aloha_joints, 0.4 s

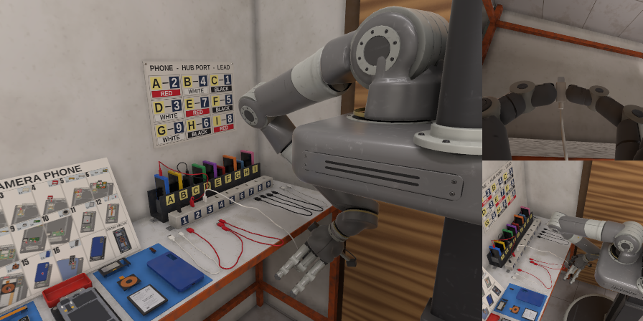R joints 11 101 -26 120 3 -103 -52, 352 -177 682, 61 9 -78, -19 98 -3, 9, tips 0 -19 158, 30 125 157, 0 14 161, -30 120 161. Torso joints 909. Base. Camera -108 535 1267, 68 -68 -27, -72 -70 -4
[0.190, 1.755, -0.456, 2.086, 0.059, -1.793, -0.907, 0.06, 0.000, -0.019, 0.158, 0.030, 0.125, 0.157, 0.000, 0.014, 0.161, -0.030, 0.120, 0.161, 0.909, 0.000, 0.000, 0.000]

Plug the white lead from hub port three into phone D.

[0.190, 1.755, -0.456, 2.086, 0.059, -1.794, -0.907, 0.00, 0.000, -0.006, 0.150, 0.030, 0.114, 0.166, 0.000, -0.007, 0.147, -0.030, 0.111, 0.168, 0.909, 0.000, 0.000, 0.000]
